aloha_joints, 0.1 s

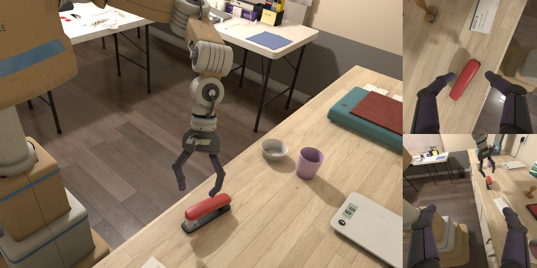R joints 33 51 -26 115 -67 18 148, 341 -140 252, 5 89 -46, 99 -11 -12, 126, tips 0 -74 146, 0 74 147. L joints 73 41 -83 81 -59 -5 148, 501 240 117, 27 -33 -90, -90 -42 -11, 58, tips 0 38 146, 0 -37 147. Torso joints 683. Camera 836 -174 701, -50 61 -62, 74 67 7
[1.283, 0.719, -1.452, 1.409, -1.028, -0.087, 2.581, 0.46, 0.000, 0.038, 0.146, 0.000, -0.037, 0.147, 0.568, 0.895, -0.460, 2.005, -1.173, 0.313, 2.575, 1.00, 0.000, -0.074, 0.146, 0.000, 0.074, 0.147, 0.683]

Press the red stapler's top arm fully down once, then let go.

[1.282, 0.712, -1.454, 1.400, -1.026, -0.086, 2.578, 0.39, 0.000, 0.033, 0.146, 0.000, -0.032, 0.147, 0.568, 0.895, -0.460, 2.004, -1.173, 0.313, 2.575, 1.00, 0.000, -0.074, 0.146, 0.000, 0.074, 0.147, 0.683]
